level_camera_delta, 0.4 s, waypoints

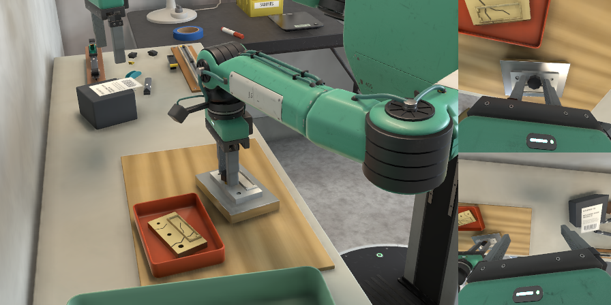R -250 358 1120, 0 100 0, -47 0 88, 110. L -18 539 924, 1 100 -1, -32 1 95, 38. Camera 604, -1 47 88, 100 3 0

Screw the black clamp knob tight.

R500500500500500500500 L500500500499397501500
